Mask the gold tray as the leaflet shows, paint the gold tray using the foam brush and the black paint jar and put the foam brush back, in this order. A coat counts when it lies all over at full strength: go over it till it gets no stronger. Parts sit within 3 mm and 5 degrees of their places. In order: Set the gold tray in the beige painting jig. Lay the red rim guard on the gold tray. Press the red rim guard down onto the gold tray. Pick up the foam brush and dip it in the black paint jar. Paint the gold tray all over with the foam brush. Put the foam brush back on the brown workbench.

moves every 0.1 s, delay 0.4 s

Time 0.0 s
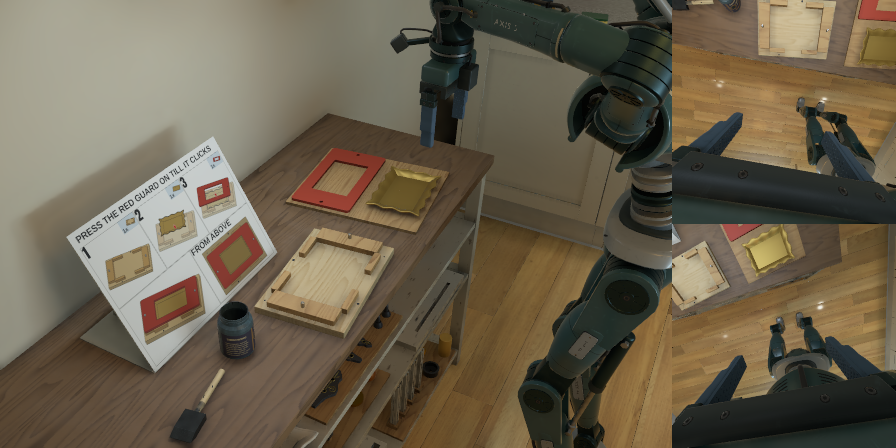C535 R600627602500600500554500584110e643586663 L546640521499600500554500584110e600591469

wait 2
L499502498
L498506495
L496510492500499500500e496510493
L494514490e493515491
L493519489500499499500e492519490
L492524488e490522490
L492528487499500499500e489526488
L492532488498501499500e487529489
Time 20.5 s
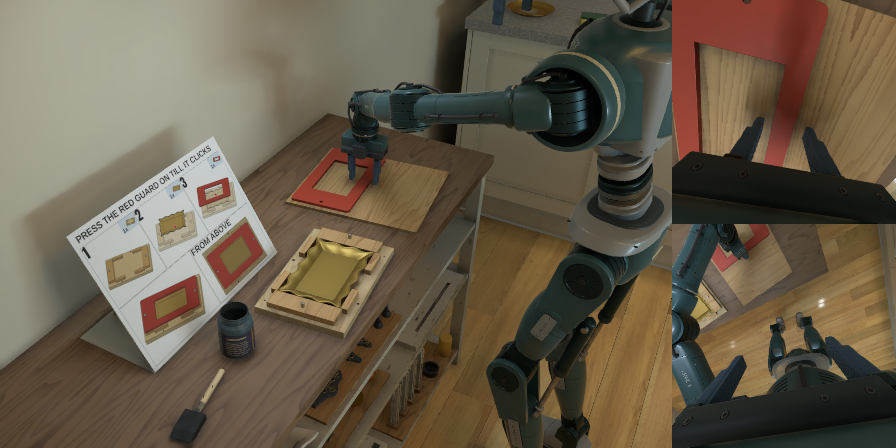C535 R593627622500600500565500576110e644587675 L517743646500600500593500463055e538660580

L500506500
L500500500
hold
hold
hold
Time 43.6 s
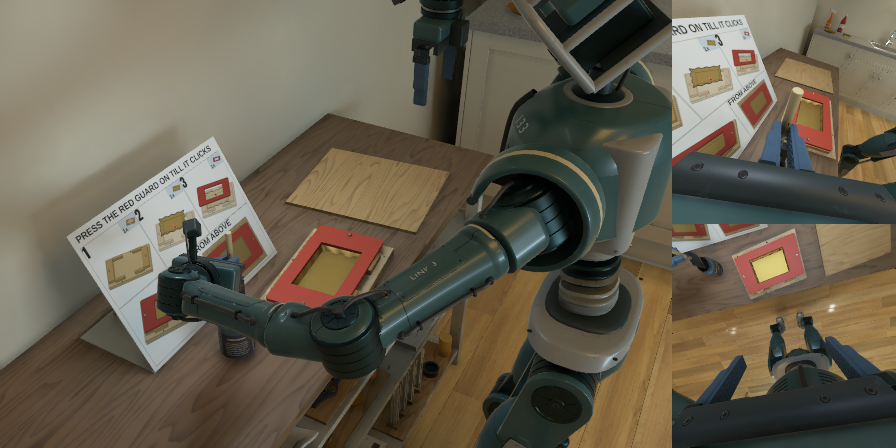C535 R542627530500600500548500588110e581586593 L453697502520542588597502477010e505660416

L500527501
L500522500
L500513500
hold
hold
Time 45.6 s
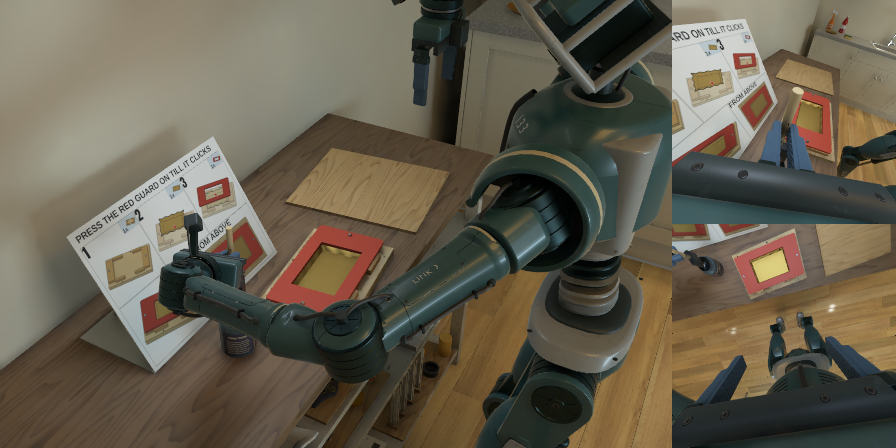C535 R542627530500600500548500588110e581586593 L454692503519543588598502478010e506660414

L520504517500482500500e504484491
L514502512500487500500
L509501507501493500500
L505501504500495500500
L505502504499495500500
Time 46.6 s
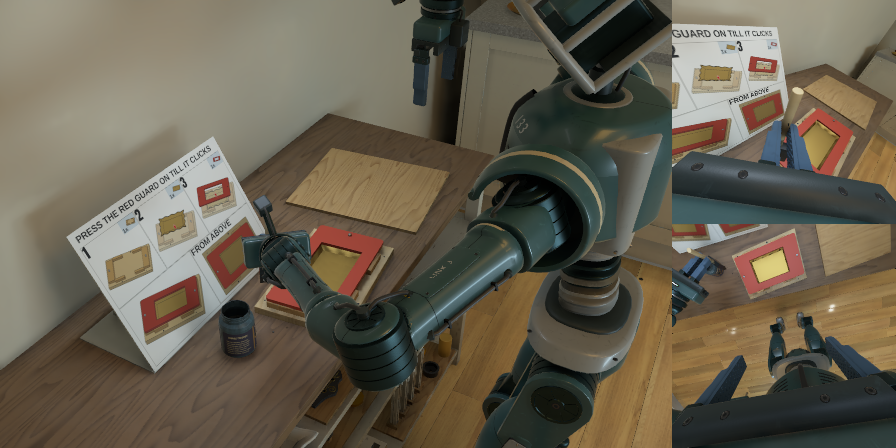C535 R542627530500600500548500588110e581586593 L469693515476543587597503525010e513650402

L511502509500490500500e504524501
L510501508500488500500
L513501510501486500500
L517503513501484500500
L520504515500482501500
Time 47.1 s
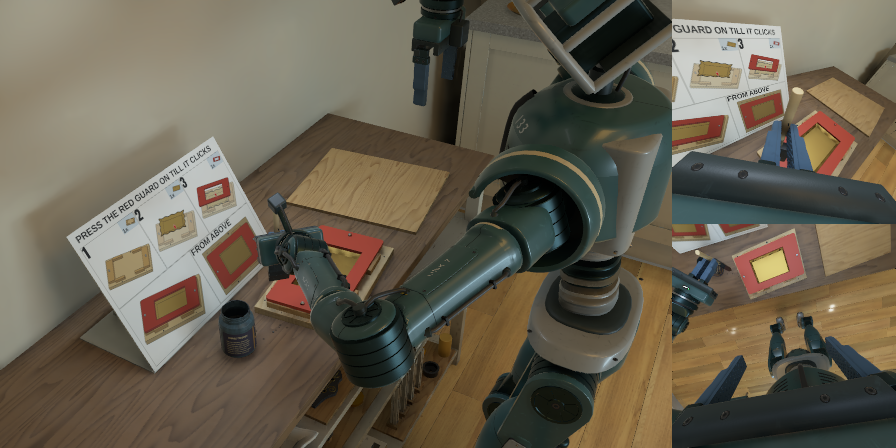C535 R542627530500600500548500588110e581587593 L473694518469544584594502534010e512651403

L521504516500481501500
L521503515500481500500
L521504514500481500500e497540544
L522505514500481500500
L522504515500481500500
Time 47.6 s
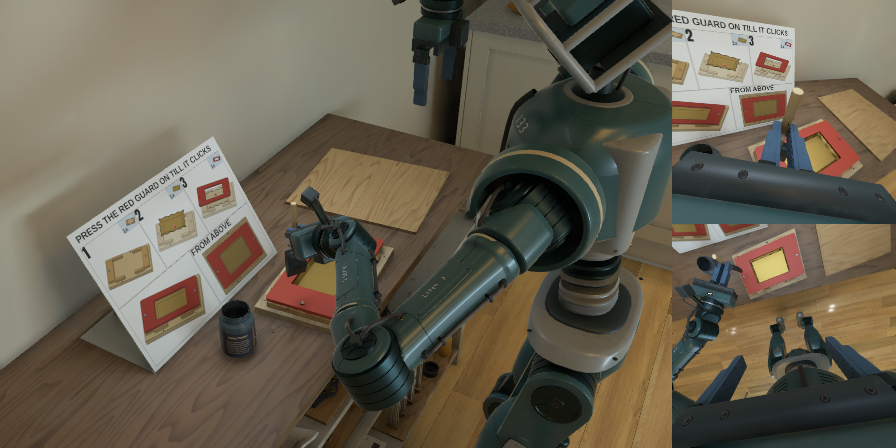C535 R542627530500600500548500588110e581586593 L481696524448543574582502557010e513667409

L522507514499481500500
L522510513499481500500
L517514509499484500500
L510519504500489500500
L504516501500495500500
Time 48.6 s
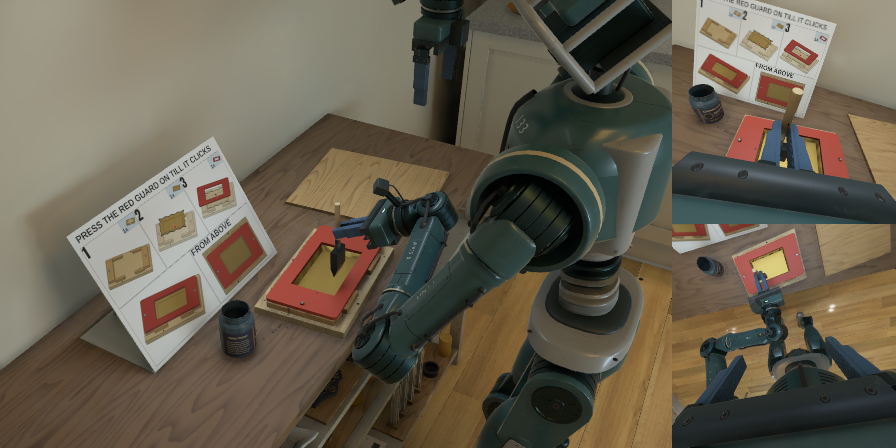C535 R542627530500600500548500588110e581587593 L500705536416543533537502593010e521701450

hold
hold
hold
L496507498500500501500
L492513496500501502500
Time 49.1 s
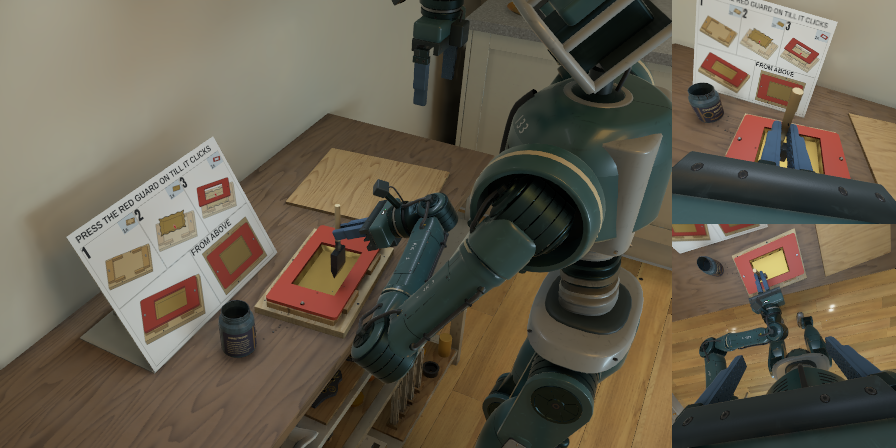C535 R542627530500600500548500588110e581586593 L500706536416543533537502593010e520700450

L492517496
L495518498
L499517500501501500500
L500515500
L500512500
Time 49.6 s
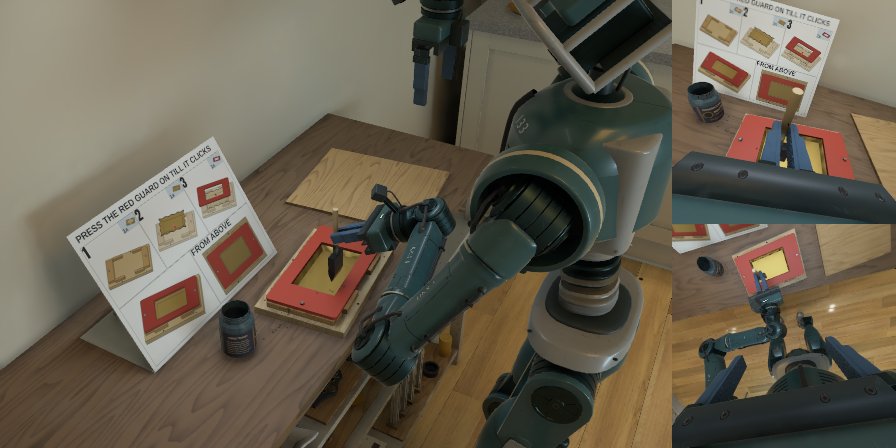C535 R542627530500600500548500588110e581587593 L498708536416542533538502593010e520700448

L500509500
hold
hold
hold
L500500500
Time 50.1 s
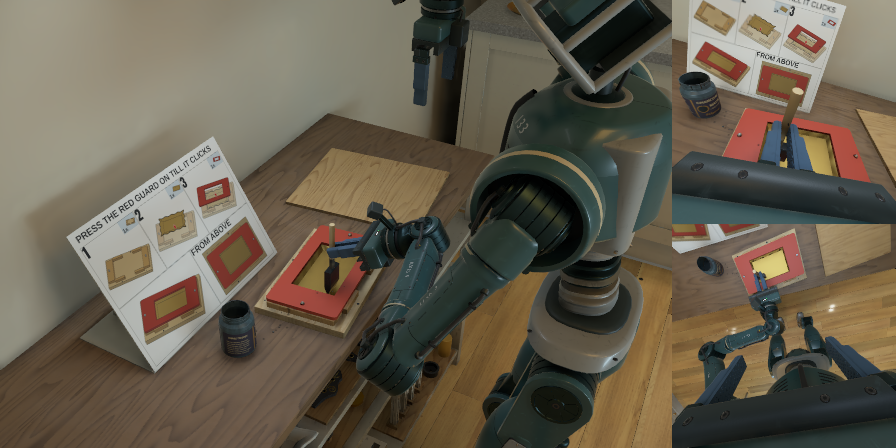C535 R542627530500600500548500588110e581586593 L497717535416541535539502592010e522701445

hold
hold
L501500501
L502501505
L504501510
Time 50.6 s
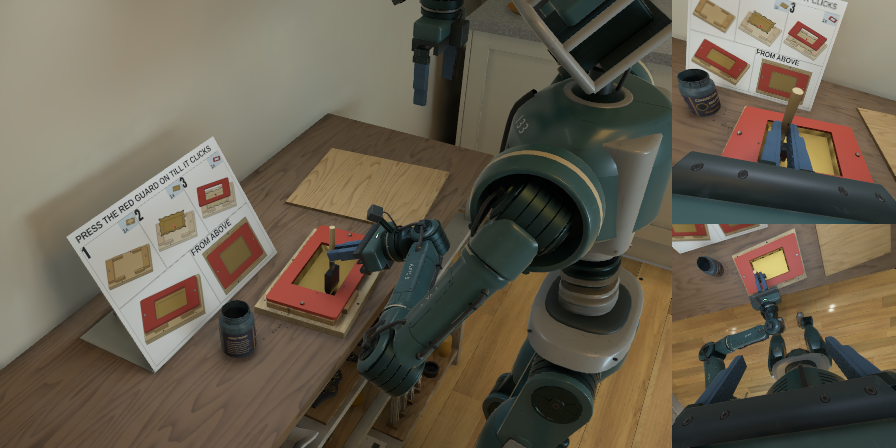C535 R542627530500600500548500588110e581586593 L497718535416541535539502592010e522701445

L507501518
L509502525
L511501530
L512501532
L512501532
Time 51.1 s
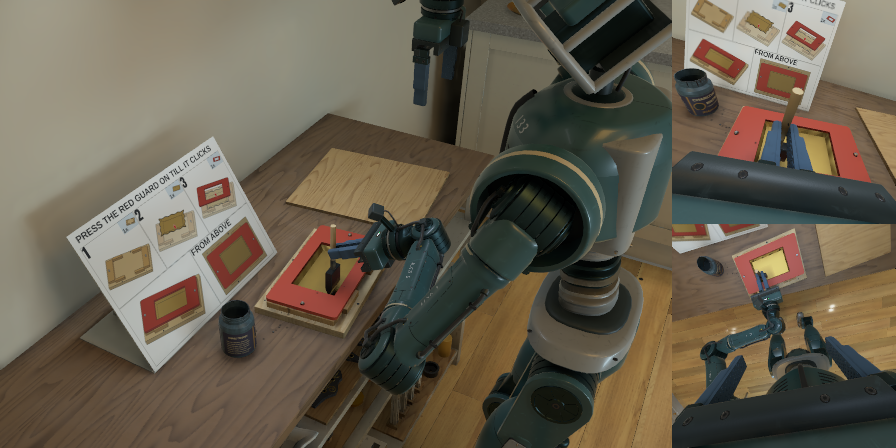C535 R542627530500600500548500588110e581586593 L498718537416541534539502592010e523702447

L511501529
L510501523
L507501516
L504501509
L501501503
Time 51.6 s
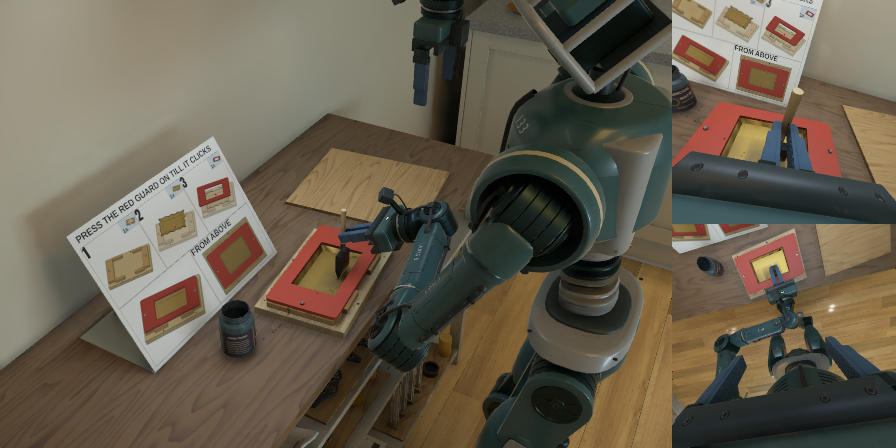C535 R542627530500600500548500588110e581586593 L503718552415541534538502592010e527705462

L498500497
L495500490
L491501481
L487501475
L484501471
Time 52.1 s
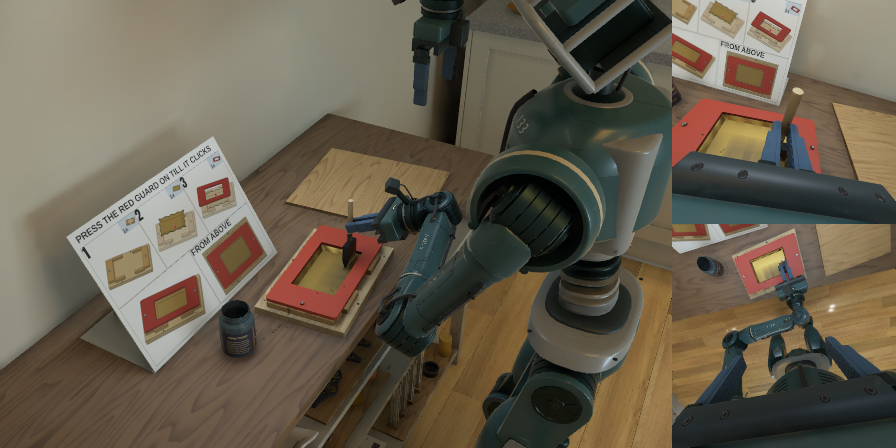C535 R542627530500600500548500588110e581586593 L506718559416541534539502592010e530706470

L484501469
L484501469
L485501471
L488501476499499500500
L492501483
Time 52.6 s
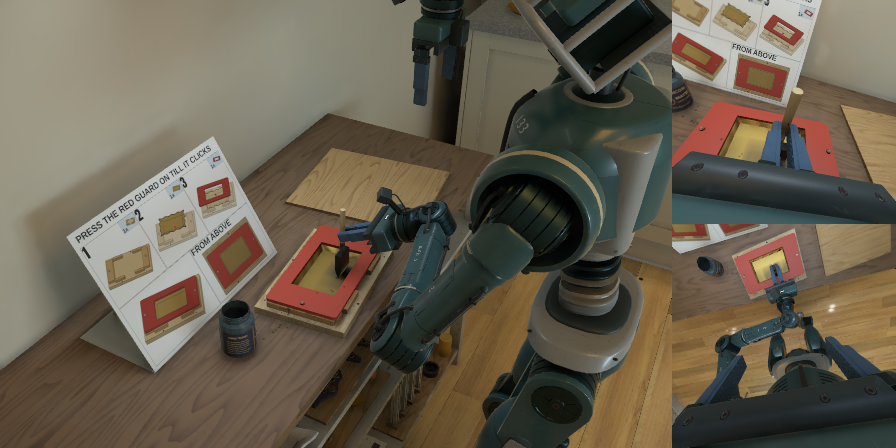C535 R542627530500600500548500588110e581586593 L501718550416541535539501592010e527705459

L496501491
hold
L501501503
L504501510
L507501520
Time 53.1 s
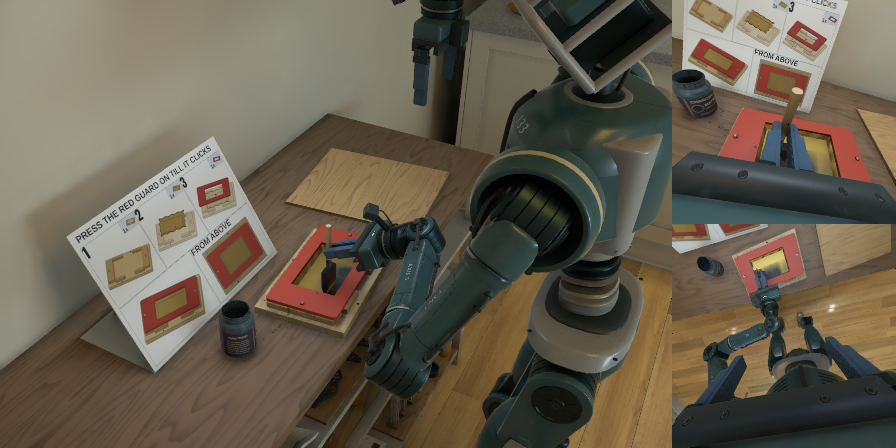C535 R542627530500600500548500588110e581587593 L495718536416542535539501592010e525703445

L509501528
L511501534
L511501535
L511501535
L510500532
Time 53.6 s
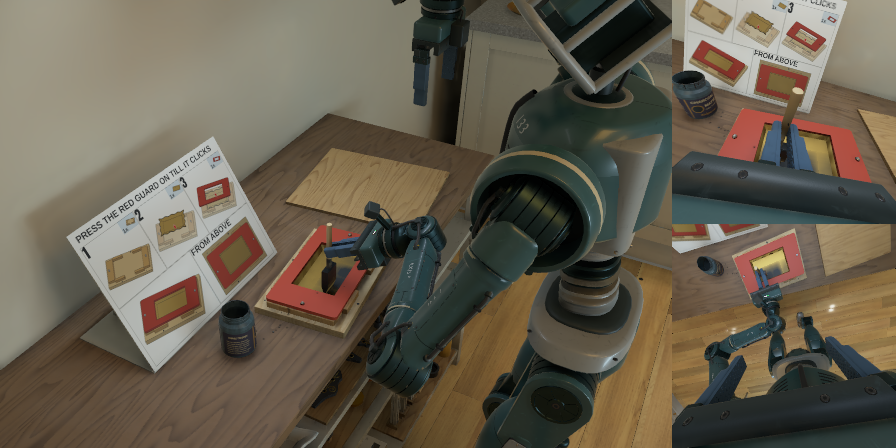C535 R542627530500600500548500588110e581586593 L496718539415541533538503593010e526704448

L509500526
L507500518
L504500509
hold
L498500497
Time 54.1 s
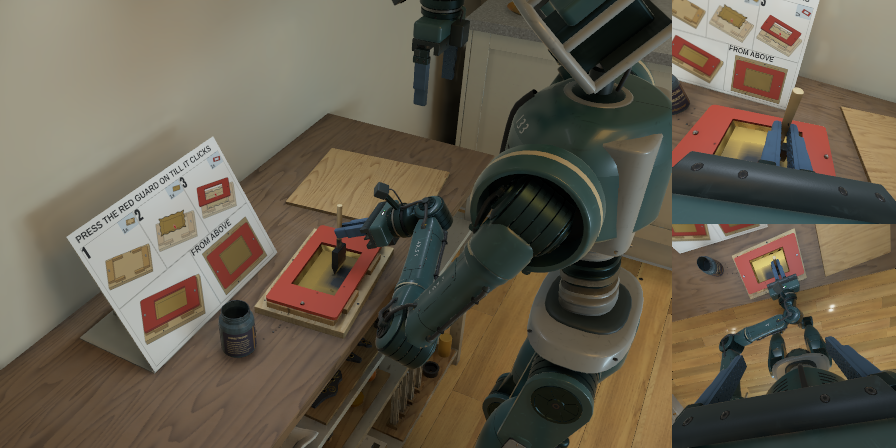C535 R542627530500600500548500588110e581586593 L501718556415542533538503592010e530706465

L495501490
L490501482
L485502476
L482502472
L480502469
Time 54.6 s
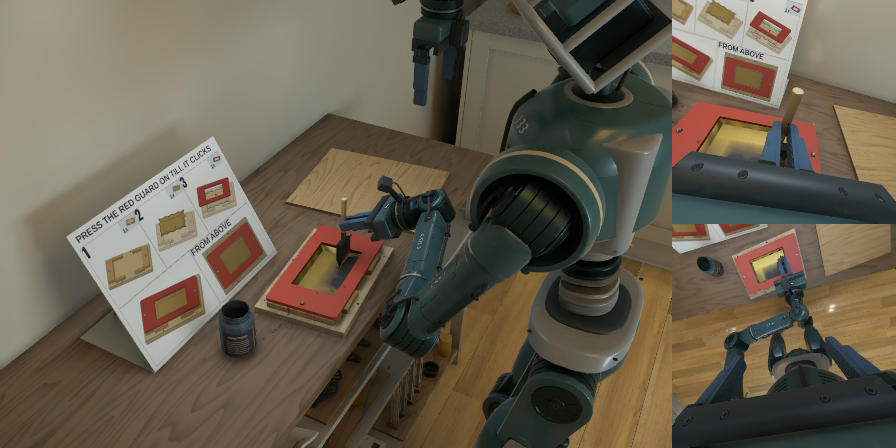C535 R542627530500600500548500588110e581586593 L502718560416542534538502592010e532707469

L480501469
L482501472
L487501477
L492502483
L496501490
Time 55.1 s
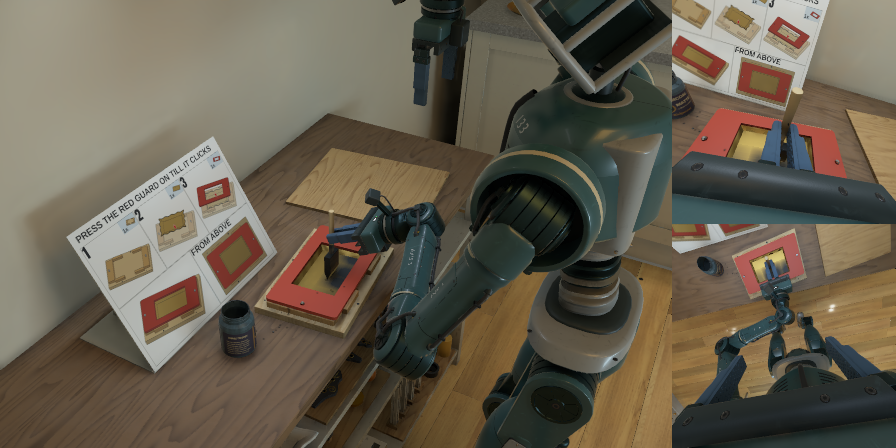C535 R542627530500600500548500588110e581586593 L495718548416541535539501592010e528706456

hold
L499501499
hold
hold
hold
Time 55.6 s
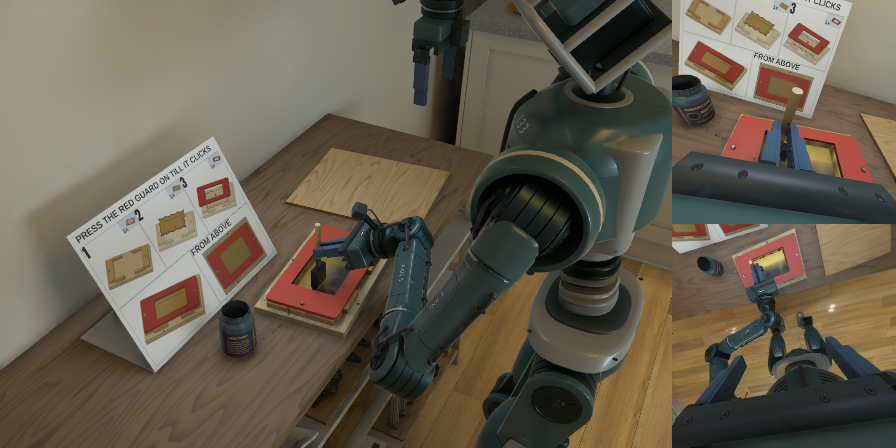C535 R542627530500600500548500588110e581587593 L490718538416541535539501592010e526704445

hold
hold
L500501501
L501501505
L503501511
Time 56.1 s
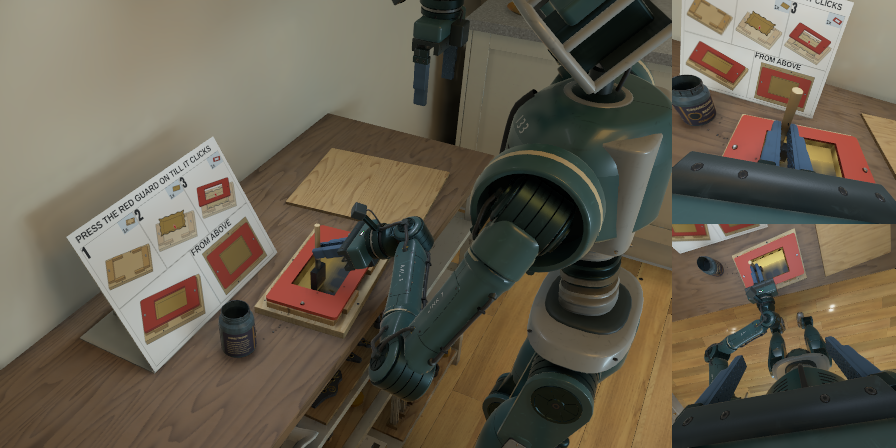C535 R542627530500600500548500588110e581586593 L489718537416542534538502592010e526704445

L505501521
L507501528
L508501534
L508501536
L508501536
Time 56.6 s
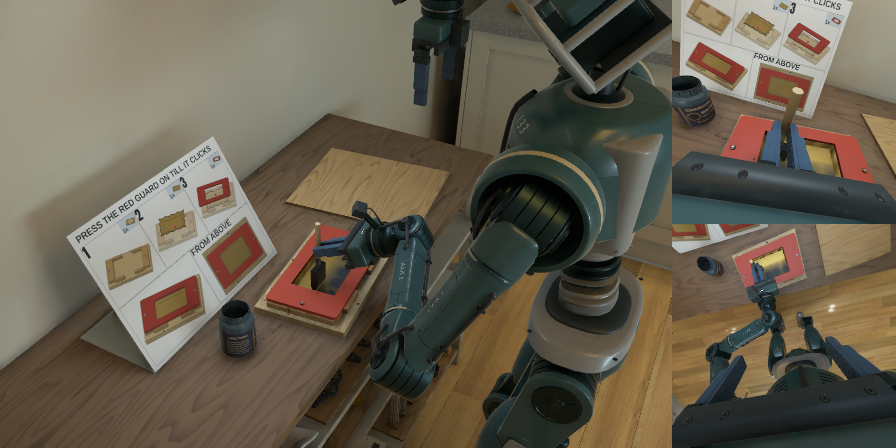C535 R542627530500600500548500588110e581586593 L490718539415541534538502592010e527704447

L508501533
L508500526
L506500518
L504500510
L501500503
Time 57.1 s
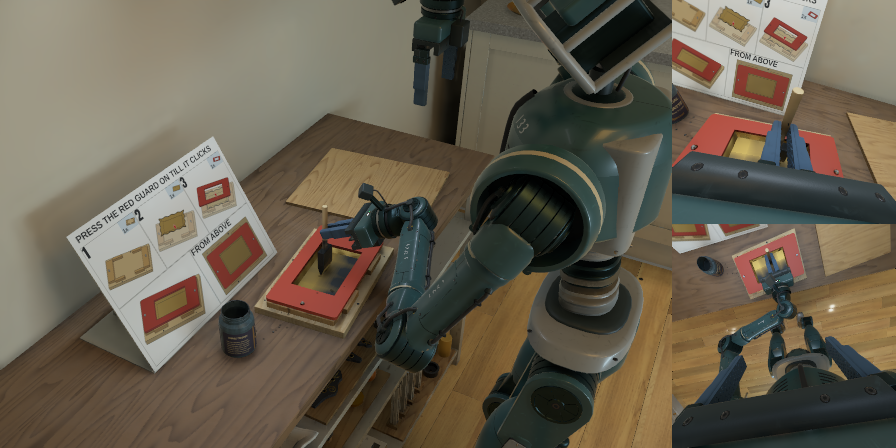C535 R542627530500600500548500588110e581586593 L493718555415541533538503593010e530707463

L499500496
L495500490
L490501482
L487501476
L484502471
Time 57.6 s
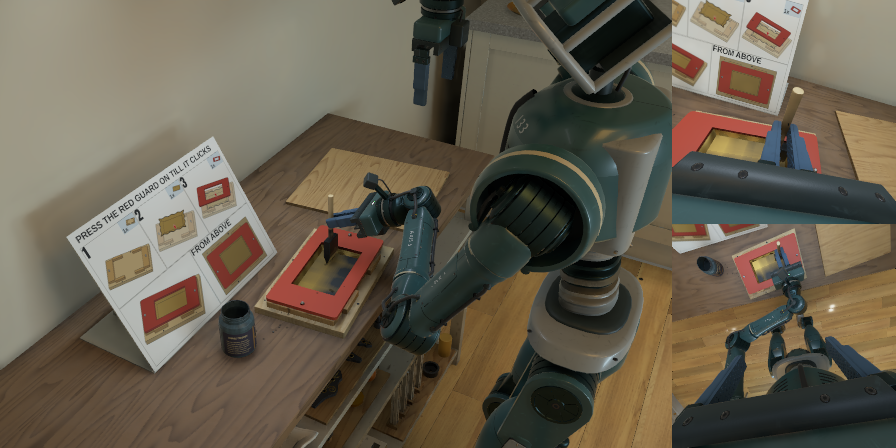C535 R542627530500600500548500588110e581586593 L496718563416542534538502592010e532706471

L483502469
L482501469
L484501471
L488501477
L492501484
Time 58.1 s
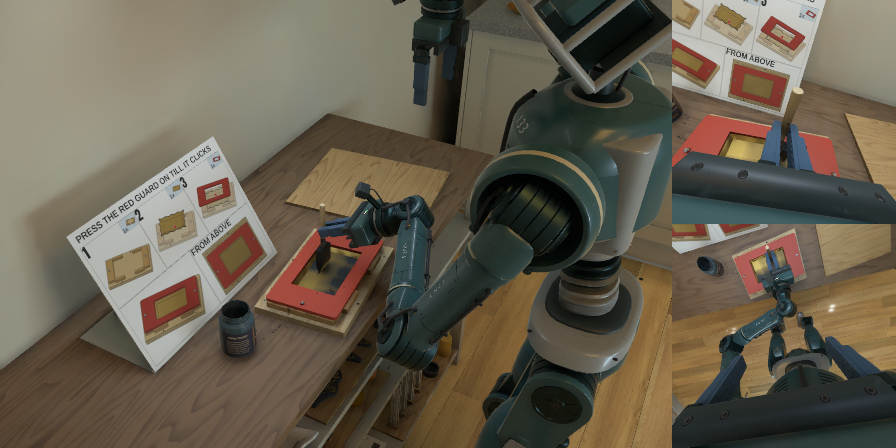C535 R542627530500600500548500588110e581586593 L491718554416542535539501592010e530707461

L495501491
L498501497
L502501503
L504501510
L507501520
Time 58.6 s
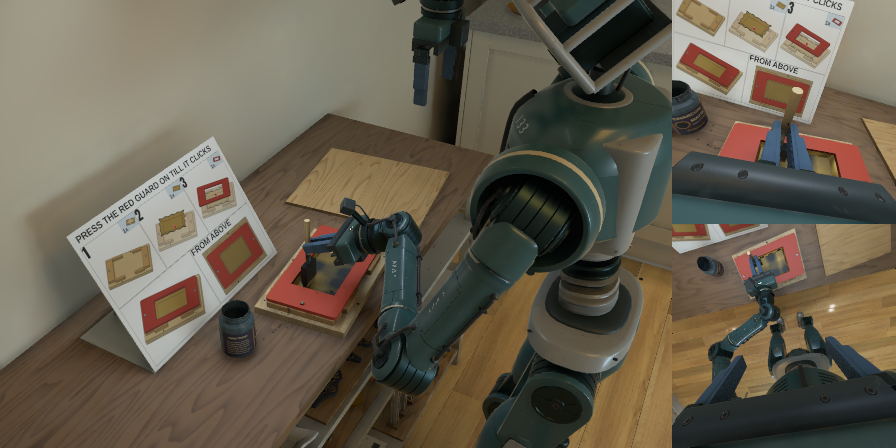C535 R542627530500600500548500588110e581587593 L484718541416542535539501592010e528705447

L509501527
L511501533
L512501535
L513501535
L511501531
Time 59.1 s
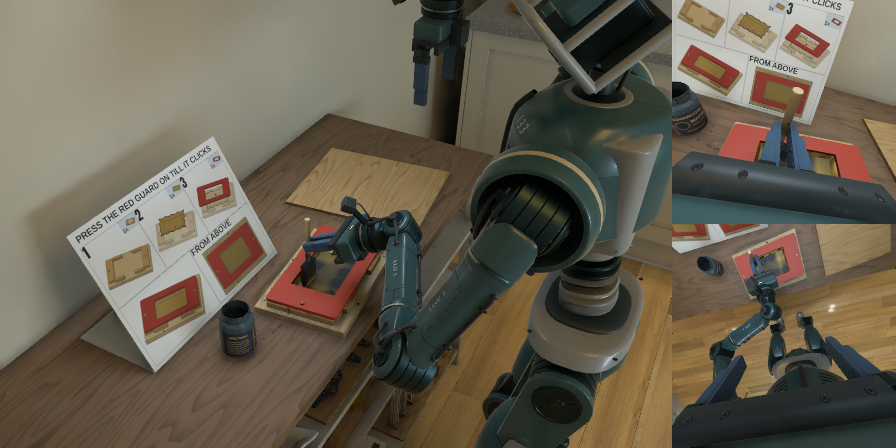C535 R542627530500600500548500588110e581586593 L485718543415541534538503593010e528706451

L509501525
L507500518
L505500510
hold
L498500497
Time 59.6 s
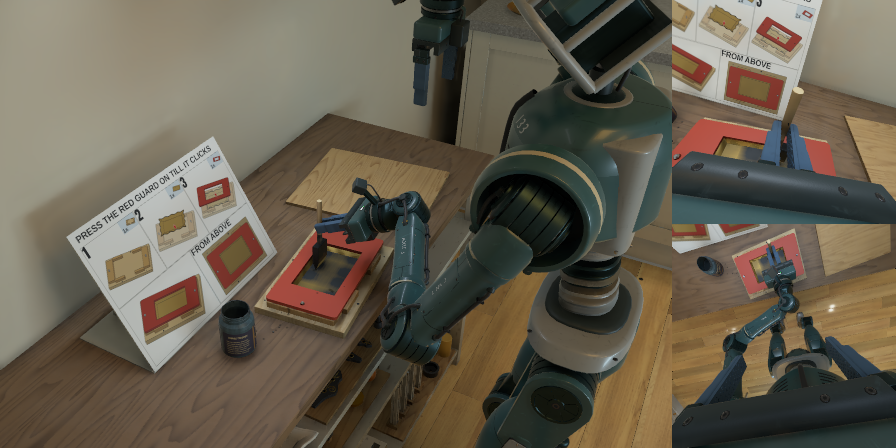C535 R542627530500600500548500588110e581586593 L490718560415541533538503593010e532707468

L495500490
L491501482
L488501475
L486501470
L485501468
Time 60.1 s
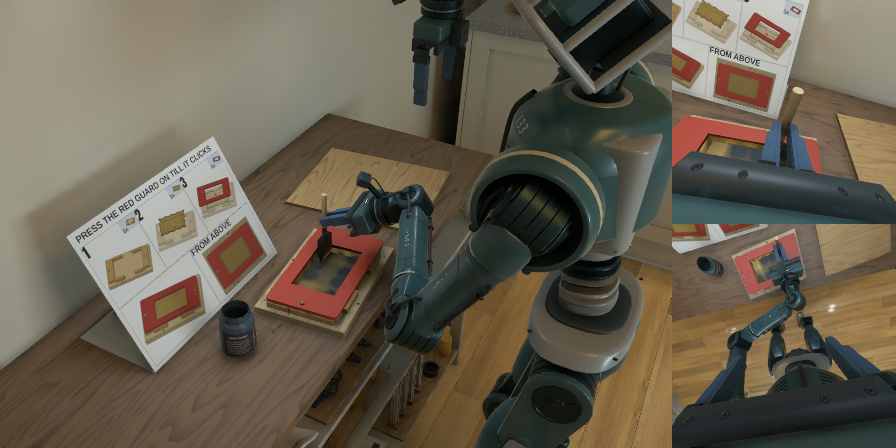C535 R542627530500600500548500588110e581586593 L492718564416542534538502592010e534707472

L484501469
L486501472
L489501477
L493501483
L496501490
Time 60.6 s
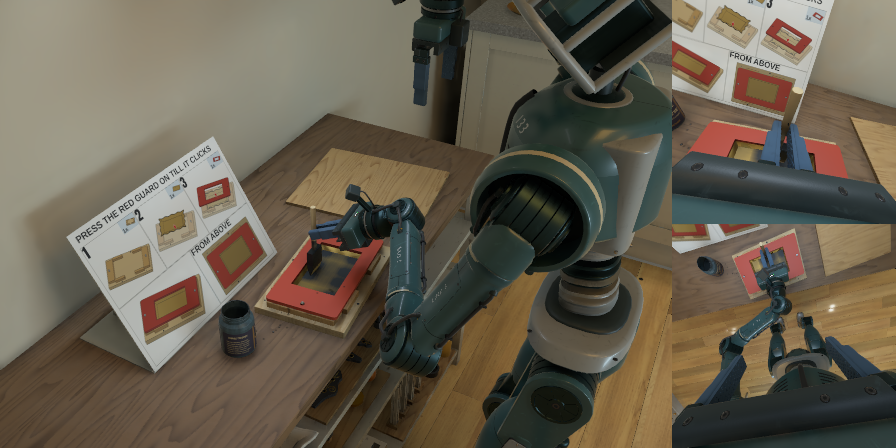C535 R542627530500600500548500588110e581586593 L486718551416542535539501592010e531708458

L498501496
L499501499
hold
hold
hold
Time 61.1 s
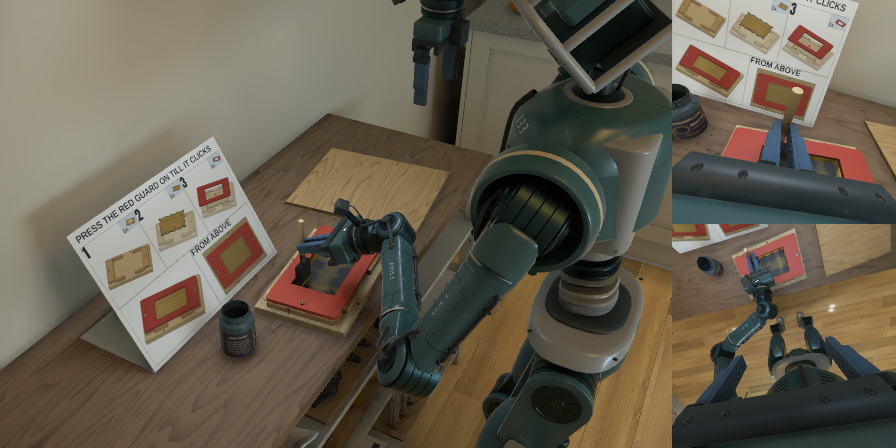C535 R542627530500600500548500588110e581587593 L481718541416541535539501592010e530706447

hold
hold
L500489500498504497500
L499478499496507493500
L496474495494510491500
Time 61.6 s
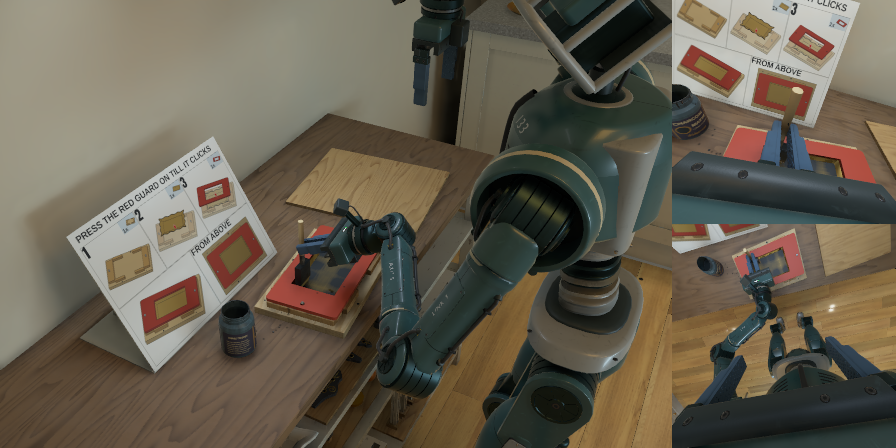C535 R542627530500600500548500588110e581586593 L481718540416542534539502592010e530706447

L495478490492512489500
L491484484492514488500
L489490480492514488500
L488494477491513489500
L488496475490513490500e481471474
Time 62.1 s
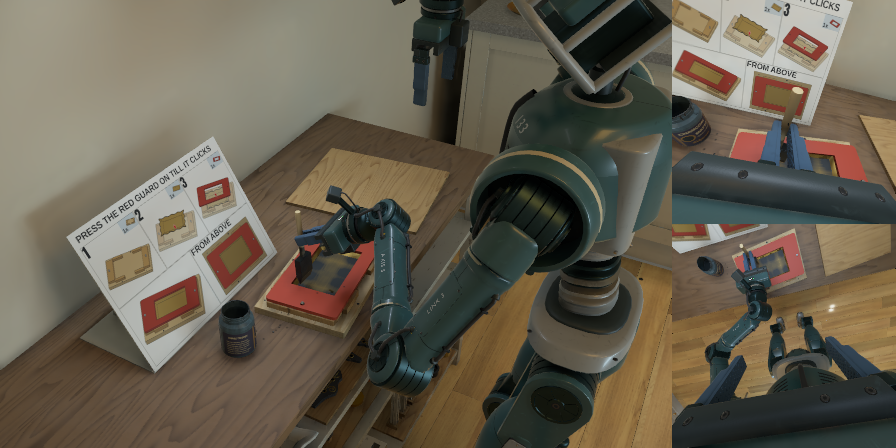C535 R542627530500600500548500588110e581587593 L481711540423550539547503588010e525703445

L487498475489513490500
L486498474489513490500
L487499474489513491500
L487500473488513492500
L487501474487513493500
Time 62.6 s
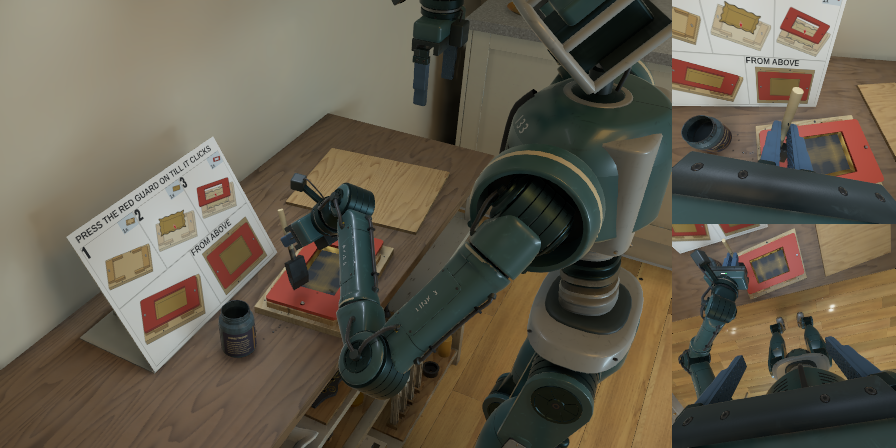C535 R542627530500600500548500588110e581587593 L475706529445571545567505574010e514690433

L486501473486513493500
L486502473486513494500
L487502473487513494500
L487502472487513494500
L486502472486513494500
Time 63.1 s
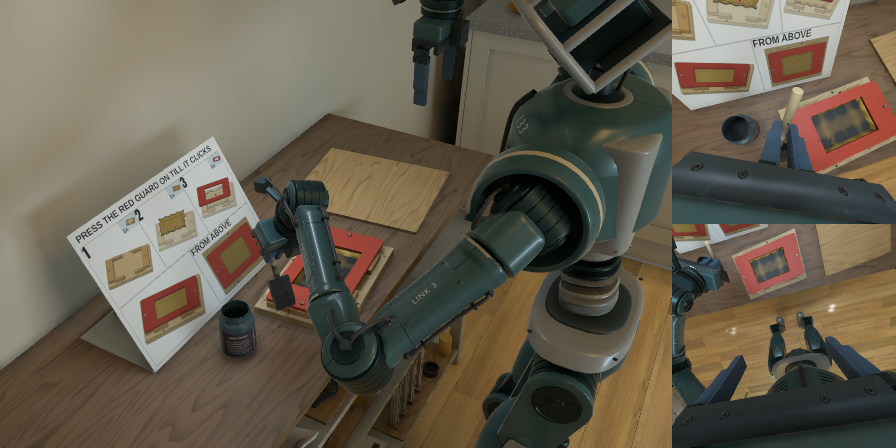C535 R542627530500600500548500588110e581587593 L468705515468586539584507554010e508678425

L485503472486513495500
L485504472486513495500
L485508471486513496500
L485511472486513496500
L485516471486513497500
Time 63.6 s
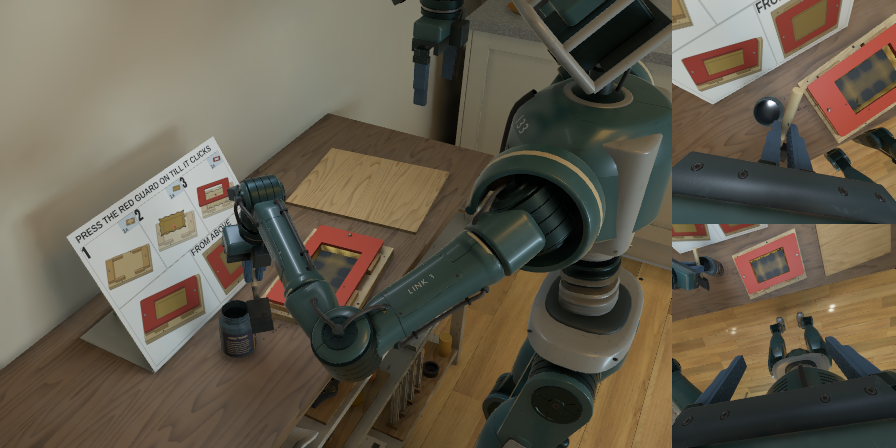C535 R542627530500600500548500588110e581587593 L461706500486597522595507531010e504671425

L484521471485514498500
L483526471485514500500
L483530472486513501500
L484535473486513501500
L485540476486513501500
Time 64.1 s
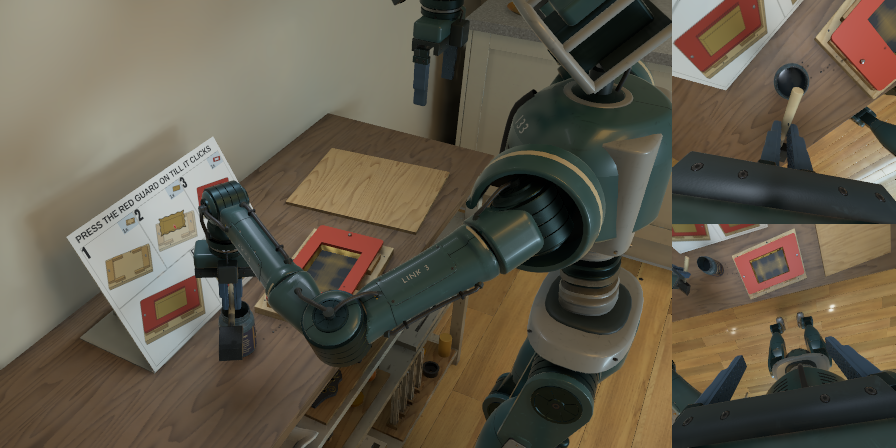C535 R542627530500600500548500588110e581587593 L453711485497600499600504506010e501667428

L489543481487512502500
L493543487489511503500
L496536493492508503500
L498527497495506502500
L499515500497503501500
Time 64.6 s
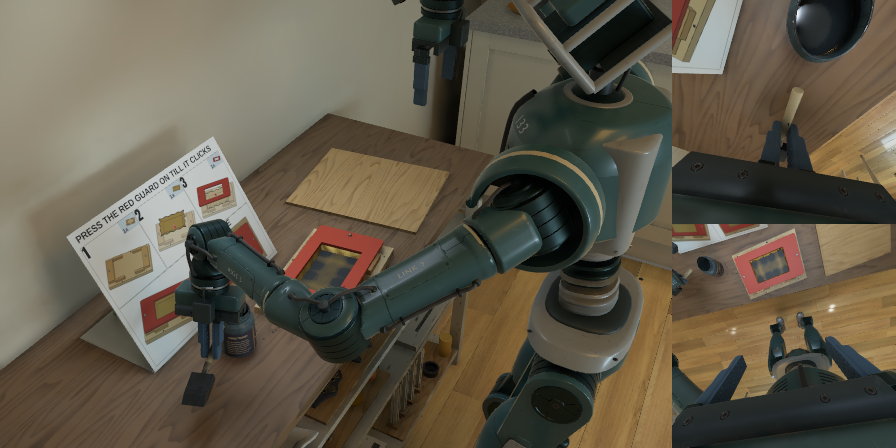C535 R542627530500600500548500588110e581587593 L445728471494596474598501481010e501669432

hold
hold
hold
hold
hold
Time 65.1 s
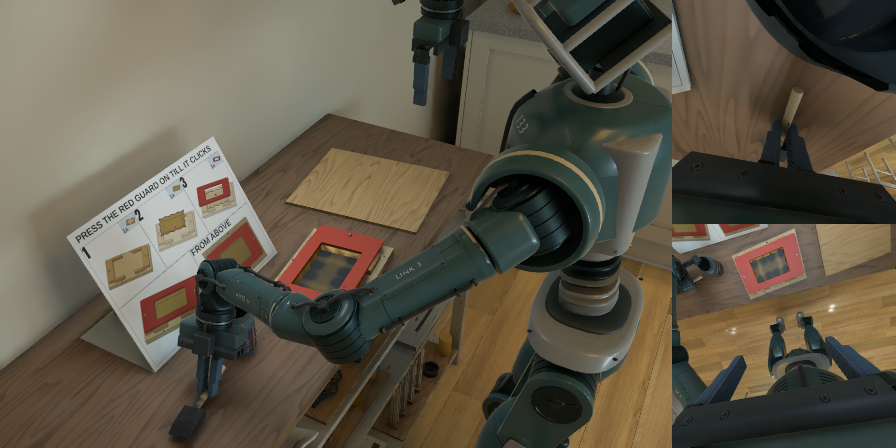C535 R542627530500600500548500588110e581587593 L442744467486592462595501468010e502675437

hold
hold
hold
hold
L501501500501500500500
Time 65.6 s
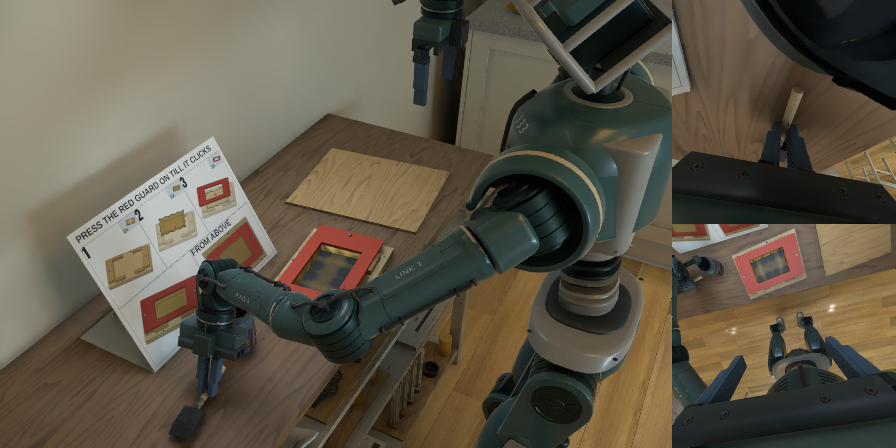C535 R542627530500600500548500588110e581587593 L442744467486592462595501468010e502675437

L501503501
L500504501
L500504502
L500505501
L501505500
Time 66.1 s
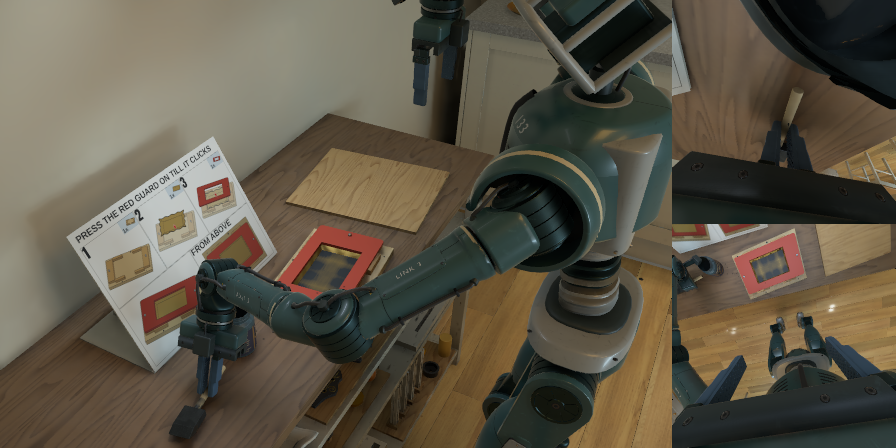C535 R542627530500600500548500588110e581587593 L442744467486592463595501468010e502675437

L500505500
L500500500
L500498500
hold
hold
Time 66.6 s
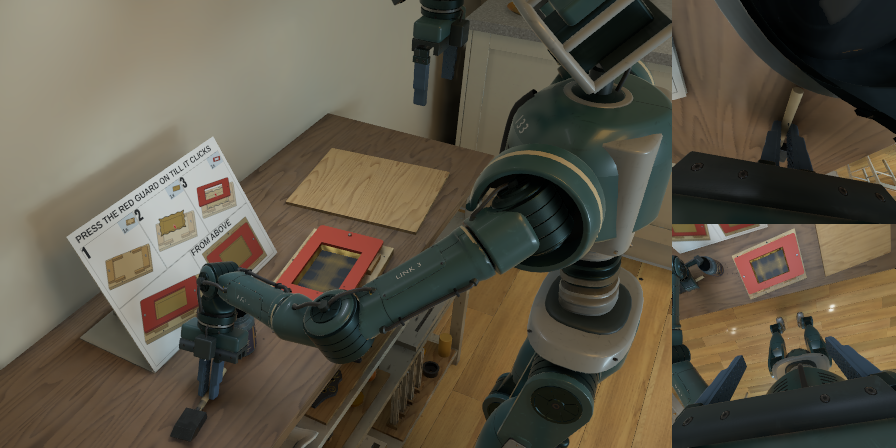C535 R542627530500600500548500588110e581587593 L442746467486592463595502468010e502676438

hold
hold
L500500500501500500516
hold
hold
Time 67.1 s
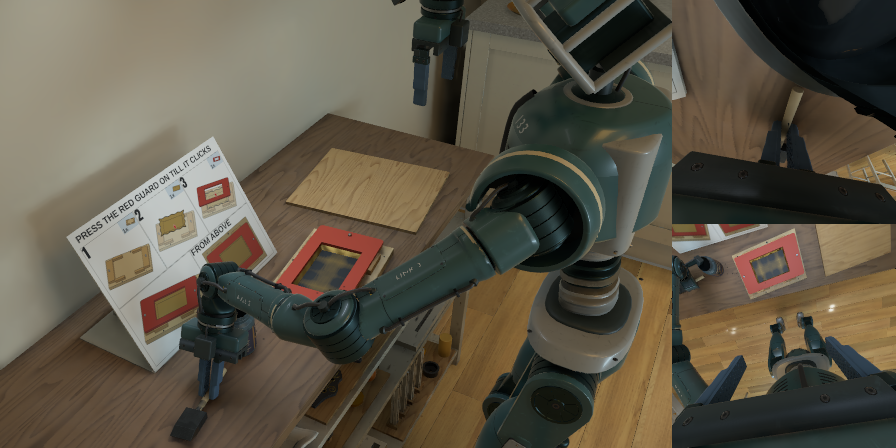C535 R542627530500600500548500588110e581587593 L443746467486592463595501468010e502676438

hold
hold
hold
L500494500
L500482500
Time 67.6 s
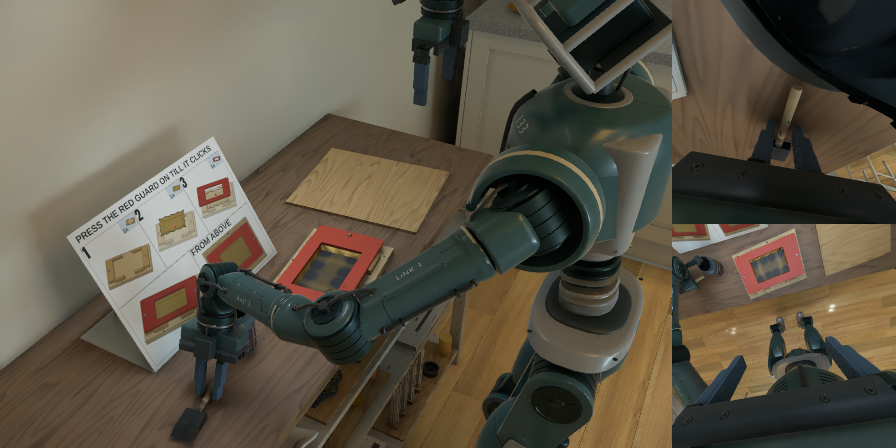C535 R542627530500600500548500588110e581587593 L443746467486592464595502468026e502676437

L501467499
L505455497
L511449495499500499540
L519450492499500499540
L522457491500500499540
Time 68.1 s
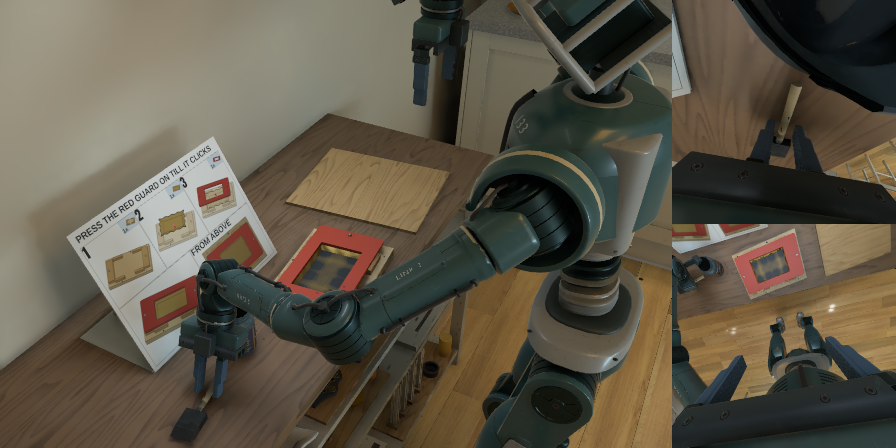C535 R542627530500600500548500588110e581587593 L443743467486592464595502468026e502675436

L519468491
L513481494
hold
hold
hold
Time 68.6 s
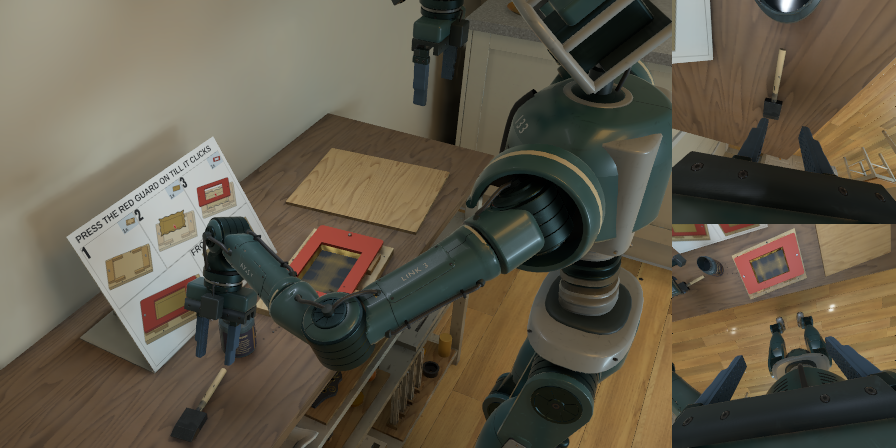C535 R542627530500600500548500588110e581587593 L450719465486592464595501468048e502666425

L500500500
hold
hold
hold
hold
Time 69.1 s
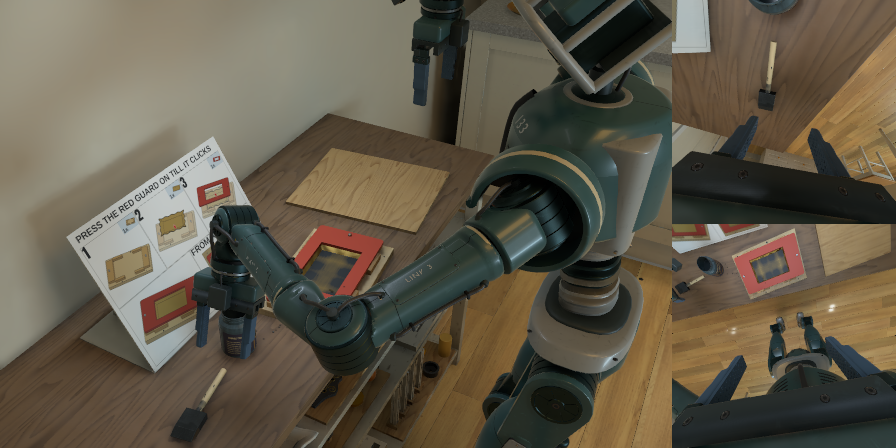C535 R542627530500600500548500588110e581587593 L453714463487592464595501468070e503665422

hold
hold
hold
hold
hold
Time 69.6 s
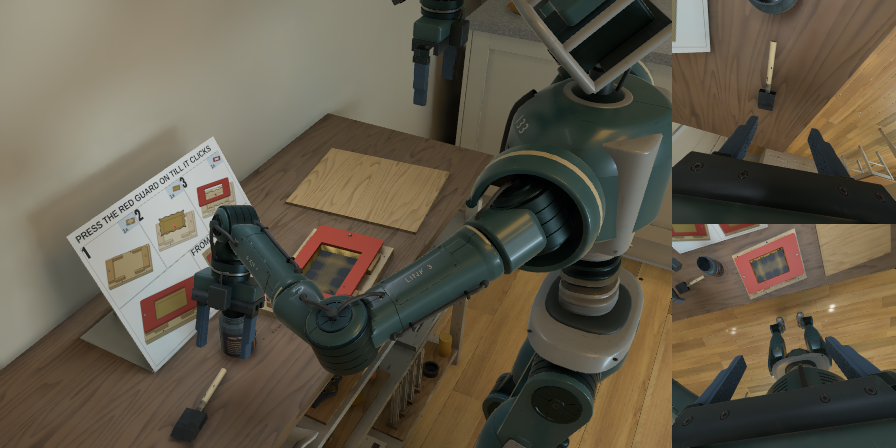C535 R542627530500600500548500588110e581587593 L453714463487592464595501468070e503665422

hold
hold
hold
hold
hold
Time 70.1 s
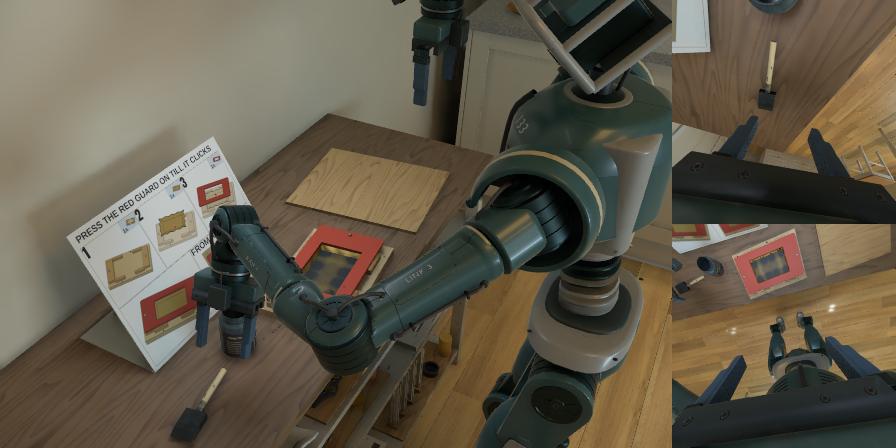C535 R542627530500600500548500588110e581587593 L453714463487592464595501468070e503665422

hold
hold
hold
hold
hold
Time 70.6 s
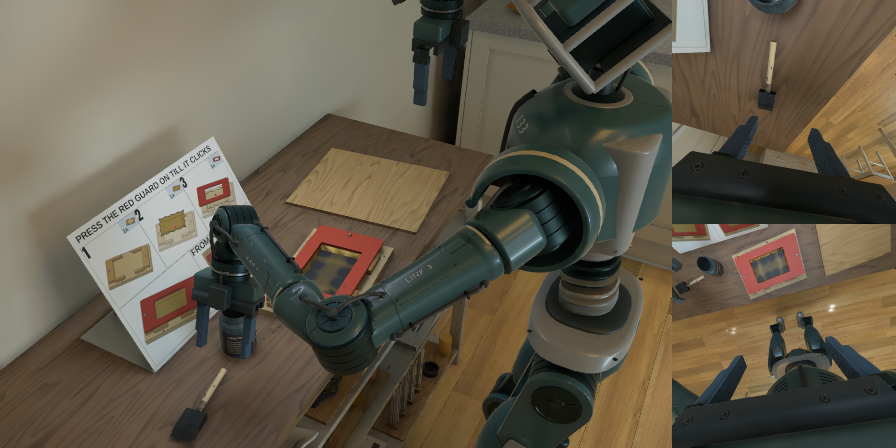C535 R542627530500600500548500588110e581587593 L453714463487592464595501468070e503665422

done
